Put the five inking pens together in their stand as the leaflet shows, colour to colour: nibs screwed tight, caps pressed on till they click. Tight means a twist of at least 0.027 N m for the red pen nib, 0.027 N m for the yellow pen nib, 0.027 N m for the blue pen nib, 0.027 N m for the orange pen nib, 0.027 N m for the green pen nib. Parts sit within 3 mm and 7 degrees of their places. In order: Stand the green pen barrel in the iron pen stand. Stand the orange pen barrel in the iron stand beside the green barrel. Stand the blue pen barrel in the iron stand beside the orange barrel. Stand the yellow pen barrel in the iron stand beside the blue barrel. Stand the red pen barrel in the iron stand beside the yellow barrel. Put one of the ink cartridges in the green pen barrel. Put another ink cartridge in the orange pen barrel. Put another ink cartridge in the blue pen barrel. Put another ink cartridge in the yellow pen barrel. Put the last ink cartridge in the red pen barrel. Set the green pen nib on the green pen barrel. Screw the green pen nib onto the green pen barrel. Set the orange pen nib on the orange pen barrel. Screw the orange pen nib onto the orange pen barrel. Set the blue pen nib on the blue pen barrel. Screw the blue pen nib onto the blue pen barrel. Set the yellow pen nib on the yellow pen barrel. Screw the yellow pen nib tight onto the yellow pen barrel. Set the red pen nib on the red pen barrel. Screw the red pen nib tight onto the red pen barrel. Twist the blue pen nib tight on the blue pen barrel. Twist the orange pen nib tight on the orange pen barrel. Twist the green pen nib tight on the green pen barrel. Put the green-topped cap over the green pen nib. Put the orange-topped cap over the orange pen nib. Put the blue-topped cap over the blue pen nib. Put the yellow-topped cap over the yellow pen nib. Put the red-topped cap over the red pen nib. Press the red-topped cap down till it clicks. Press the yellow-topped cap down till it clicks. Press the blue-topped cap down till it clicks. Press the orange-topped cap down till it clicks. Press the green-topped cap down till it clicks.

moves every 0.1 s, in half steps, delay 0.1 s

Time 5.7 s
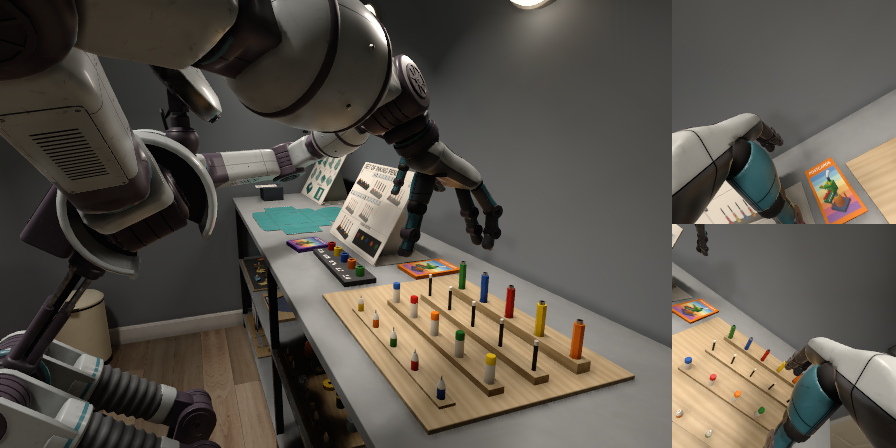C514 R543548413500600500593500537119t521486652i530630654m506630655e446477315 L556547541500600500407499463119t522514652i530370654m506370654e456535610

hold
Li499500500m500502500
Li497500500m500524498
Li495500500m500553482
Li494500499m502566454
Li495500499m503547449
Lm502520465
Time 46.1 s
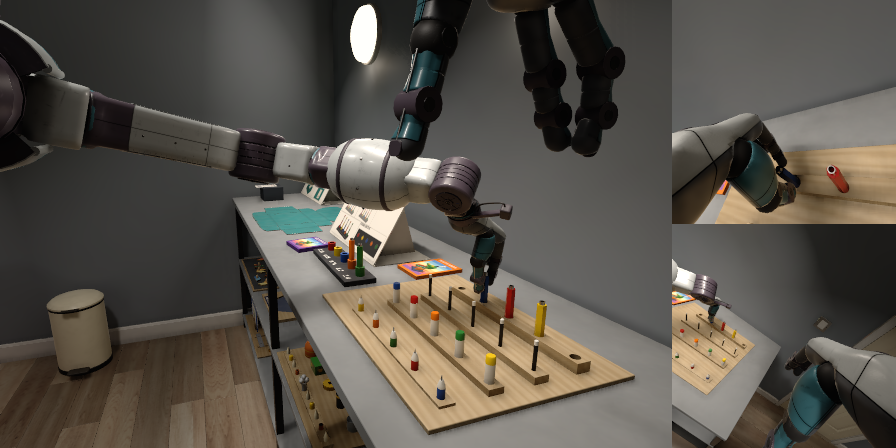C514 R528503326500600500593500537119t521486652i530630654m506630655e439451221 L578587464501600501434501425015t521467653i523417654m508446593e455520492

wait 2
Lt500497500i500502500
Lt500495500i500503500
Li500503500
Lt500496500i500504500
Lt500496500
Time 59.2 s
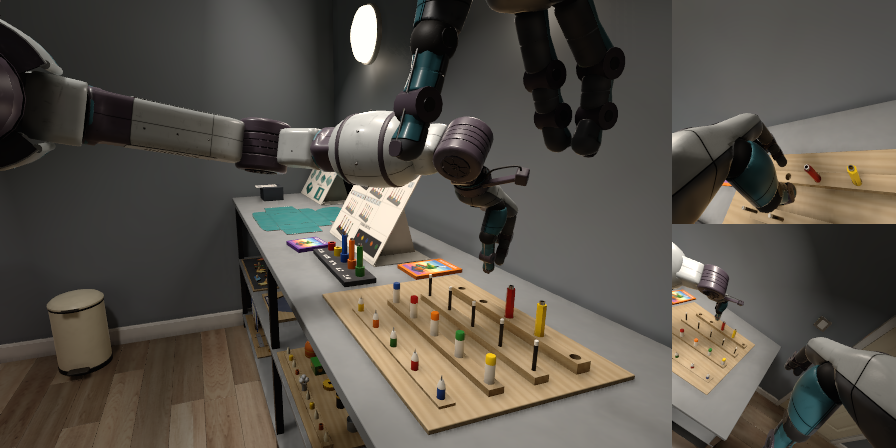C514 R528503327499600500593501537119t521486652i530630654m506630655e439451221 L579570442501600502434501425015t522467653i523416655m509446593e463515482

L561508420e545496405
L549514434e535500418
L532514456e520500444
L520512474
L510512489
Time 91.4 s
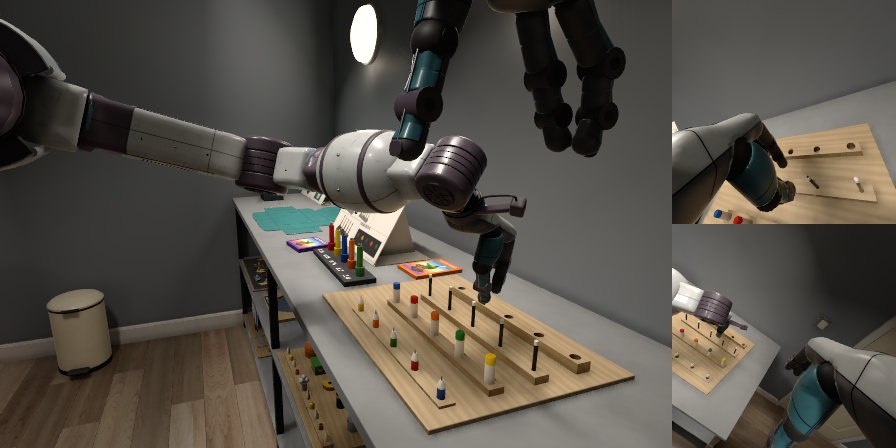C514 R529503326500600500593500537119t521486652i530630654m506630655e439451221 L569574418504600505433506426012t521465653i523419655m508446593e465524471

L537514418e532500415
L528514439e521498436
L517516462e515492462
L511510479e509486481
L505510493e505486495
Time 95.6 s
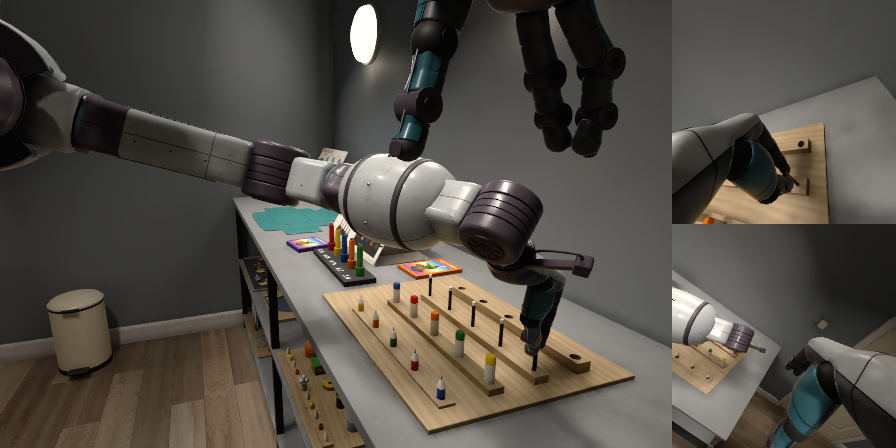C514 R529503326500600500593500537119t521486652i530630654m506630655e439451221 L577587400504600505433507426000t521454653i525433654m509447589e470525455

Li501508498m500500496
Lm500500496
hold
L500498500m500500496
L500484500e501486504
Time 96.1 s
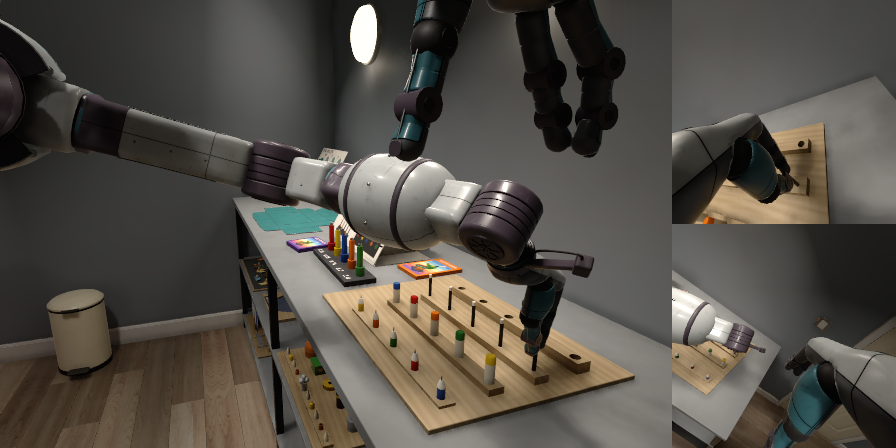C514 R529503326500600500593500537119t521486652i530630654m506630655e439451221 L577587400504600505433507426000t521455653i525433655m509447583e470525455

L500468502e503478508
L497444506m500499498e504470515
L490432513e502470527
L481418536e495464552
L468422558m500498499e484468575
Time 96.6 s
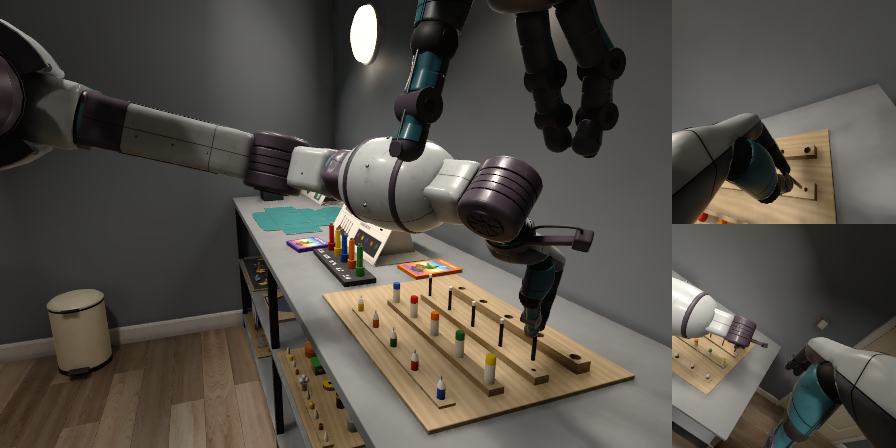C514 R529503326500600500593500537119t521486652i530630654m506630655e439451221 L576575402505600505433507426000t521455653i525433655m509446579e471519461

L457436581e472474591
L451452590e463482598
L448466598e454488599
L446474600e450492598
L446478600e445492595
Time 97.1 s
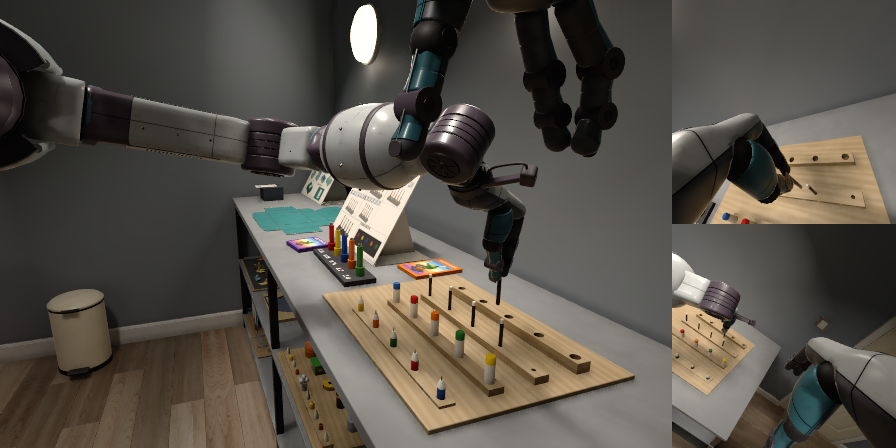C514 R528503327500600500593500537119t521486652i530630654m506630655e439451221 L565562423505600505433508426000t521455653i525433655m509444579e461514485

L444484599e441496593
L444482599e436494588
L444488601e432494586
L446490600e428492581
L446492600e427492577
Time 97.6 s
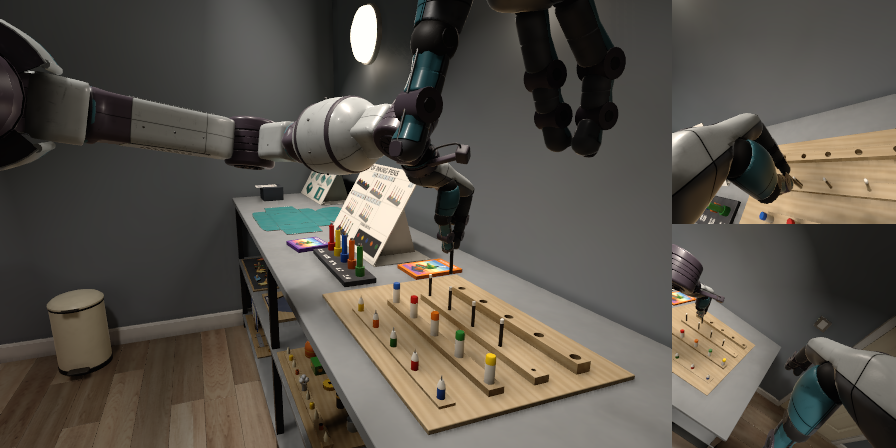C514 R529503327500600500593500537119t521486652i530630654m506630655e439451221 L551557448505600505433507426000t521455653i525433655m509444579e445513507

L446490600e423492574
L444492601e420492572
L444496599e416492567
L444494599e413492563
L444496599e411490559
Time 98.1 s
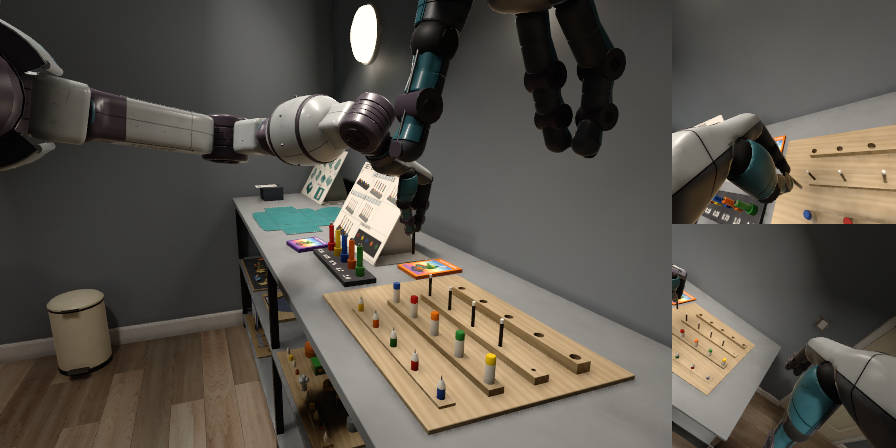C514 R529503327500600500593500537119t521486652i530630654m506630655e439451221 L537556473505600505433507426000t521455653i525433655m509444579e424511525

L444498599e410490554
L446498600e408488550
L446500600e409488544
L446502598e408488540
L447504596e411490534
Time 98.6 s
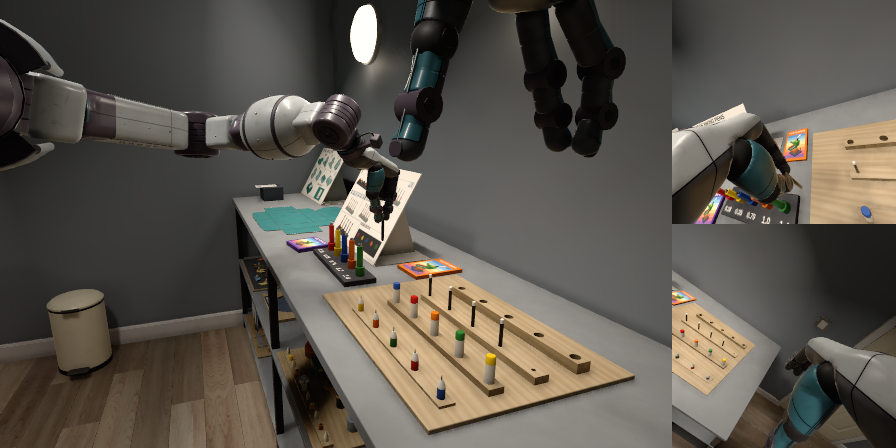C514 R529503327500600500593500537119t521486652i530630654m506630655e439451221 L523555498505600505433507426000t521455653i525433655m509444579e401508537

L454508583e424494526
L463514564e441496518
L478516539
L489516521
L497514508
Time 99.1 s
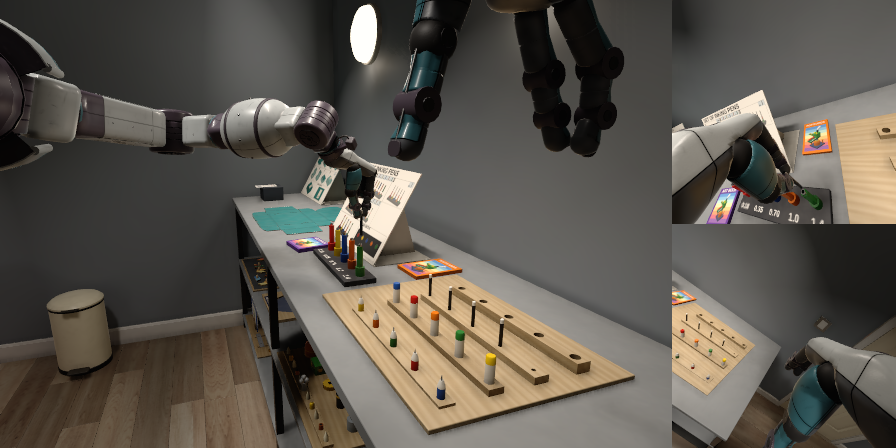C514 R528503327500600500593500537119t521486652i530630654m506630655e439451221 L514558514505600505433507426000t521455653i525433655m509444579e388507541

L500510502
hold
L500502498
hold
hold
hold
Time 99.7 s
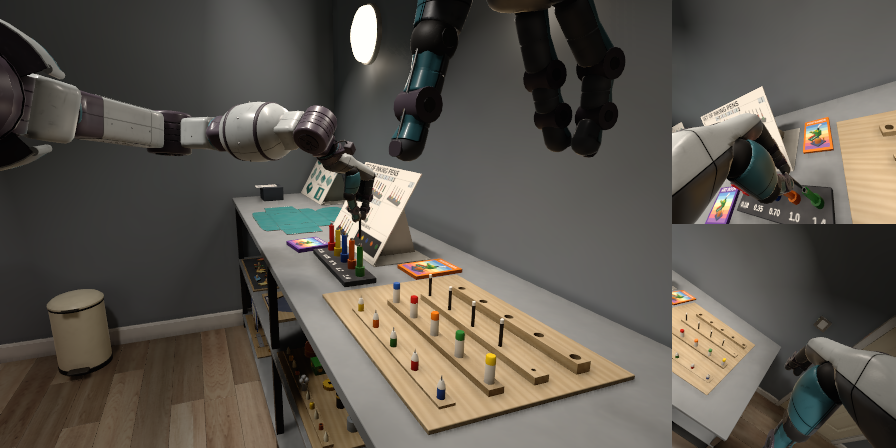C514 R529503326500600500593500537119t521486652i530630654m506630655e439451221 L514560515504600505433507426000t521455653i525433655m509444579e388508541

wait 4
L500502502
L500504502502500498500
L500508502
L500512500
L500512500
L500512500
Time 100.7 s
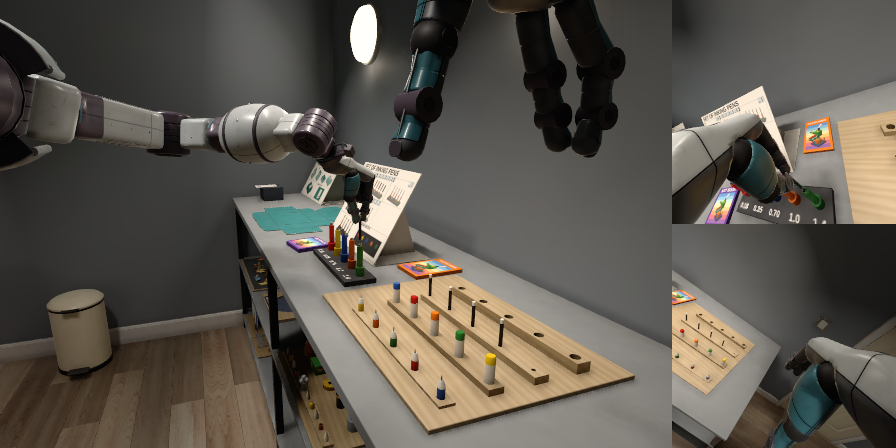C514 R528503326500600500593500537119t521486652i530630654m506630655e439451221 L514561515505600506433508426000t521455653i525433655m509444579e387509541

L500510500
L500508500
L500506500
L500504500
L500506500
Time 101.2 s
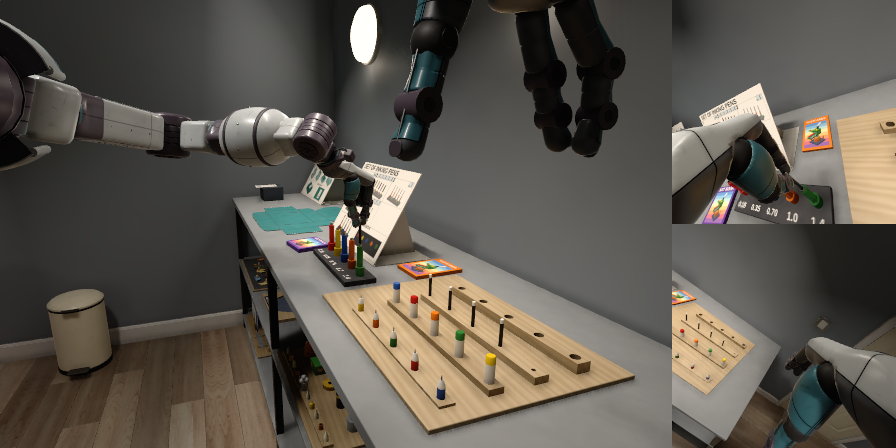C514 R529503326500600500593500537119t521486652i530630654m506630655e439451221 L514563515505600506433508426000t521455653i525433655m509444579e387509541

L500506500
hold
hold
hold
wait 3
L500514500
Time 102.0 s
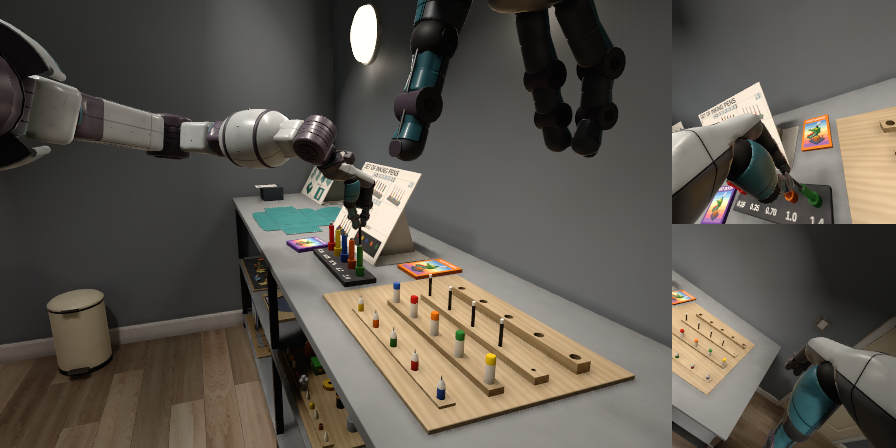C514 R529503326500600500593500537119t521486652i530630654m506630655e439451221 L514564515505600506433508426000t521455653i525433655m509444579e387510541

L500528500
L500544500
L500546500e500512498
L500544500e500510498
L500534500e500508498
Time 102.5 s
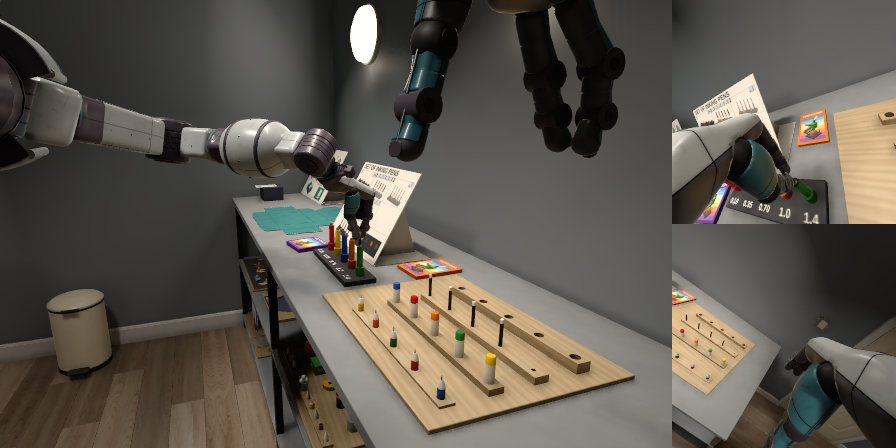C514 R529503327500600500593500537119t521486652i530630654m506630655e439451221 L514574515505600506433508426000t521455653i525433655m509444579e387513540

L500522500
hold
hold
hold
Lt502494498i501506498
Lt500498499i500502499
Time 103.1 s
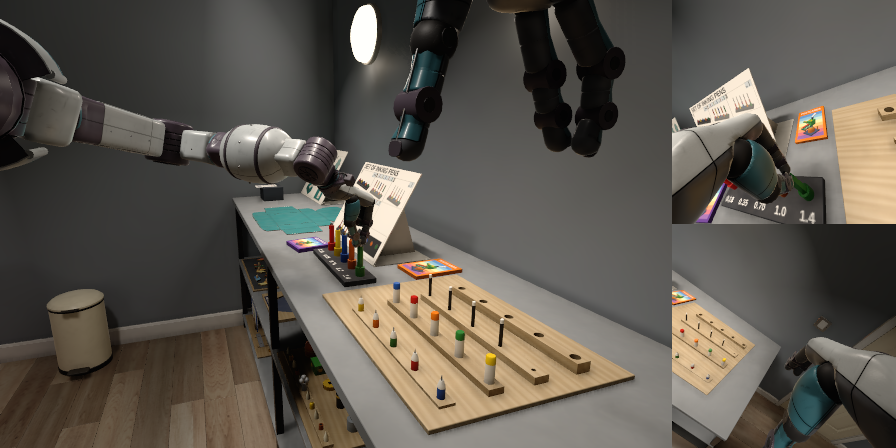C514 R528503326500600500593500537119t521486652i530630654m506630655e439451221 L514576515505600506433508426000t521455653i525433655m509444579e387514540

Lt500501500i500499500
hold
Lt500501500i500499500
Lt500501500i500499500
Lt500503500i499497500
